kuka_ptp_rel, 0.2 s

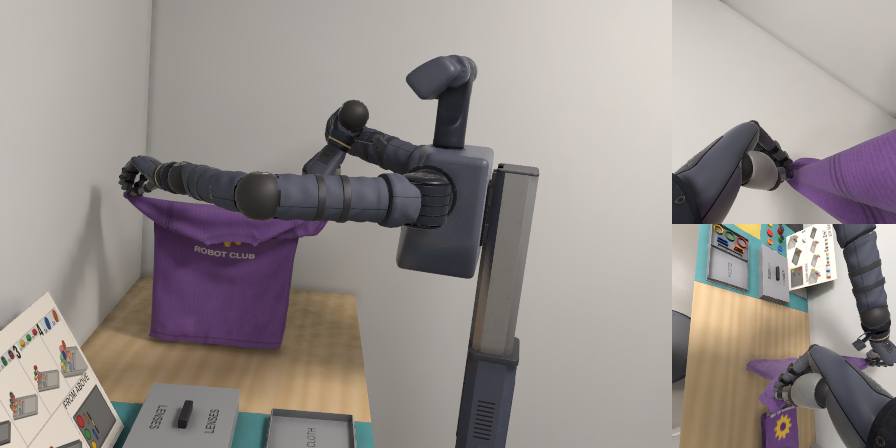R joints 100 23 -69 129 91 -98 37, 335 -32 1193, 9 -39 -91, 44 84 -32, 0, tips 14 40 126, 20 53 126, 4 51 126, -12 47 121, -28 49 109. L joints 90 34 -94 76 19 -12 57, 776 85 1183, 70 -23 -68, -48 55 -68, 0, tips 12 -38 125, 18 -50 125, 3 -50 125, -12 -47 122, -27 -49 109. Torso joints 773. Base. Camera -99 1748 1536, 21 -95 -21, -97 -24 9

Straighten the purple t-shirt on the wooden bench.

R: PTP_REL {A1 3.71, A2 3.70, A3 0.75, A4 -0.92, A5 5.01, A6 -0.65, A7 -4.17}
L: PTP_REL {A1 1.33, A2 -3.18, A3 0.30, A4 -3.22, A5 0.21, A6 1.45, A7 0.23}
SET_torso({t1 1.2})
